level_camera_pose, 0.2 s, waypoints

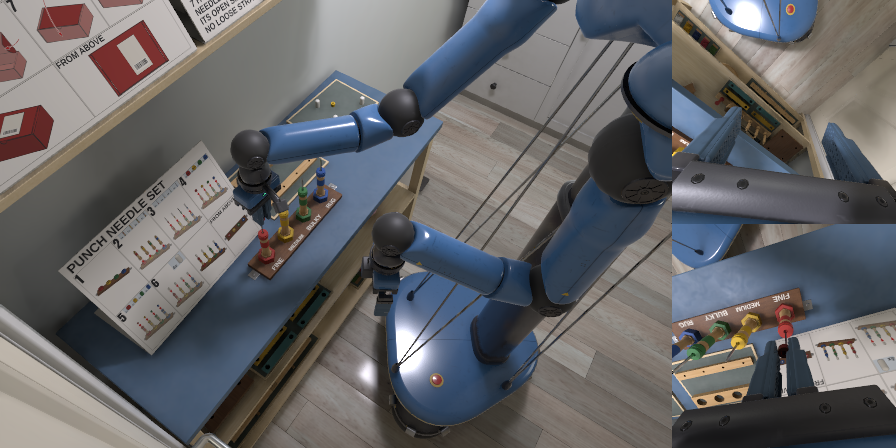R -144 936 635, 0 100 0, -63 0 -78, 12. L 121 960 466, 0 100 0, -1 0 -100, 94. Base. Camera 1143, 2 84 55, 100 -3 0
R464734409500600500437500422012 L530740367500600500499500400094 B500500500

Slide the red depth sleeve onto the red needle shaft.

R463735409501600500437501422000 L530740366
